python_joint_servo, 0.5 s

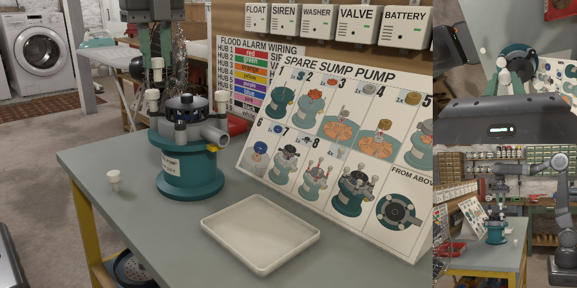R joints 4 15 72 0 93 -87, 480 -96 277, 0 0 -100, 99 -12 0, 28. Torso joints 382. Base. Camera 156 -691 396, 57 72 -41, 78 -62 -1
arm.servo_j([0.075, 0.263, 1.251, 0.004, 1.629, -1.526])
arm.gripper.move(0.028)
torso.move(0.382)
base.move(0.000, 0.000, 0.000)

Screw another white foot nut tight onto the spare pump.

arm.servo_j([0.238, 0.303, 1.256, -0.004, 1.583, -2.712])
arm.gripper.move(0.000)
